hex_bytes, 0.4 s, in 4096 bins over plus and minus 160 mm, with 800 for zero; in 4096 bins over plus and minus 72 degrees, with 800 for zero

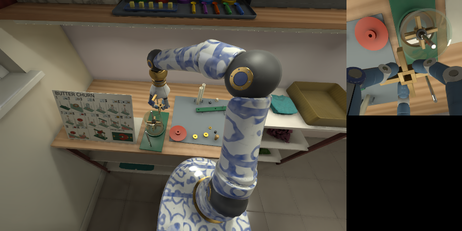R -62 520 434, -2 100 -2, -66 0 76, 24, tips 0 -17 144, 20 10 146, -19 9 146. Base. Camera 737, 0 81 58, 100 0 0

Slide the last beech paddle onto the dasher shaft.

92F8997DE8058017F8EF4800800800800800800800800800800800800
